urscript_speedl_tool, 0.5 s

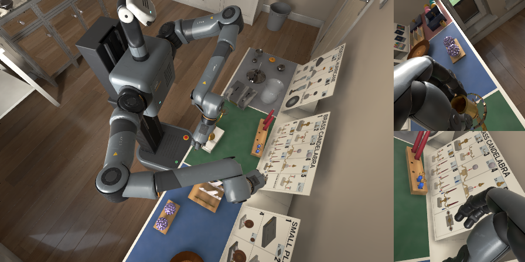R 203 774 158, 0 100 0, 89 0 45, 60, tips 16 8 124, 27 85 124, 6 85 125, -13 40 66. L 9 807 359, 2 100 8, 43 -7 90, 21, tips 17 -28 124, 25 -67 125, 6 -64 124, -13 -41 57. Base. Camera 996, 0 89 45, 100 0 0

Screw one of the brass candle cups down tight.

speedl(in_tool([0.000, 0.000, 0.000, 0.00, 0.00, 0.00]), a=5) # right
rq_move(95) # right
set_thumb([0.000, 0.000, 0.000]) # right
set_index([0.000, 0.000, 0.000]) # right
set_middle([0.000, 0.000, 0.000]) # right
set_ring([0.000, 0.000, 0.000]) # right
speedl(in_tool([-0.002, -0.001, -0.003, -0.03, -0.05, 1.77]), a=5) # left
rq_move(239) # left
set_thumb([0.000, 0.000, 0.000]) # left
set_index([0.000, 0.000, 0.000]) # left
set_middle([0.000, 0.000, 0.000]) # left
set_ring([0.000, 0.000, 0.000]) # left
set_base([0.000, 0.000, 0.000])
